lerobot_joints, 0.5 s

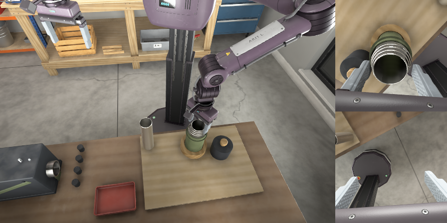R joints -15 133 29 119 -73 39 142, 407 -293 497, 0 0 -100, 0 -100 0, 110. L joints 98 36 -125 107 -59 -2 123, 427 166 205, 0 0 -100, -57 -82 0, 70. Torso joints 894. Base. Camera 901 136 860, -61 -13 -78, -22 97 2
{"right_j1.pos": -15.0, "right_j2.pos": 133.4, "right_j3.pos": 28.8, "right_j4.pos": 118.8, "right_j5.pos": -73.2, "right_j6.pos": 39.3, "right_j7.pos": 141.9, "right_grip.pos": 100, "left_j1.pos": 97.9, "left_j2.pos": 36.4, "left_j3.pos": -125.3, "left_j4.pos": 106.8, "left_j5.pos": -58.6, "left_j6.pos": -2.4, "left_j7.pos": 122.7, "left_grip.pos": 64, "t1.pos": 894.0, "forward.pos": 0.0, "left.pos": 0.0, "turn_left.pos": 0.0}

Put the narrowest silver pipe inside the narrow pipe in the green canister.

{"right_j1.pos": -15.0, "right_j2.pos": 133.4, "right_j3.pos": 28.8, "right_j4.pos": 118.7, "right_j5.pos": -73.2, "right_j6.pos": 39.3, "right_j7.pos": 141.8, "right_grip.pos": 100, "left_j1.pos": 100.6, "left_j2.pos": 34.5, "left_j3.pos": -121.8, "left_j4.pos": 108.2, "left_j5.pos": -62.8, "left_j6.pos": 0.6, "left_j7.pos": 125.7, "left_grip.pos": 67, "t1.pos": 894.0, "forward.pos": 0.1, "left.pos": -0.1, "turn_left.pos": 0.0}
